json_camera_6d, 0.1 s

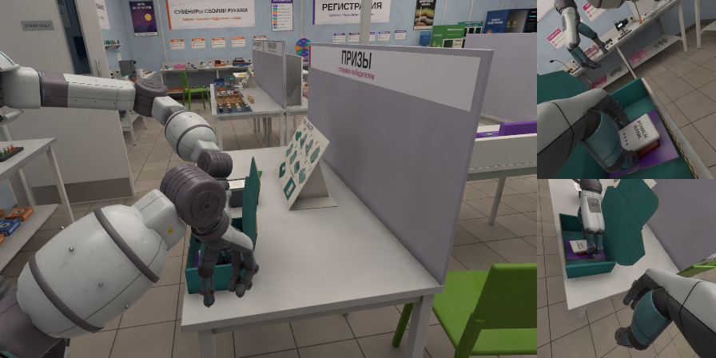R -92 226 681, -13 97 20, 63 -8 77, 50, tips 21 23 153, 30 93 155, 6 93 155. L -142 206 992, 5 92 39, -26 -36 89, 52, tips 20 -20 153, 29 -93 154, 6 -92 155. Base. Camera 1400, -3 -92 -39
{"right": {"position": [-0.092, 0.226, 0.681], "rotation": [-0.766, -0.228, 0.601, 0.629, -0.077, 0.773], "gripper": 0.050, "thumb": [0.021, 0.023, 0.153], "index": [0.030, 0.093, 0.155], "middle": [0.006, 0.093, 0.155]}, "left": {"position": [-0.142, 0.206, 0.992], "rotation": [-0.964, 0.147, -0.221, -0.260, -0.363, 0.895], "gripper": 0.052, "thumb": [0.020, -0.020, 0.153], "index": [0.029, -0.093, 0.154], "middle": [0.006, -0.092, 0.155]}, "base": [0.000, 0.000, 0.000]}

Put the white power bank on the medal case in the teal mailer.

{"right": {"position": [-0.092, 0.226, 0.681], "rotation": [-0.766, -0.228, 0.601, 0.630, -0.078, 0.773], "gripper": 0.050, "thumb": [0.021, 0.023, 0.153], "index": [0.030, 0.093, 0.155], "middle": [0.006, 0.093, 0.155]}, "left": {"position": [-0.142, 0.206, 0.992], "rotation": [-0.964, 0.146, -0.221, -0.260, -0.363, 0.895], "gripper": 0.038, "thumb": [0.021, -0.037, 0.151], "index": [0.029, -0.084, 0.153], "middle": [0.006, -0.084, 0.152]}, "base": [0.000, 0.000, 0.000]}
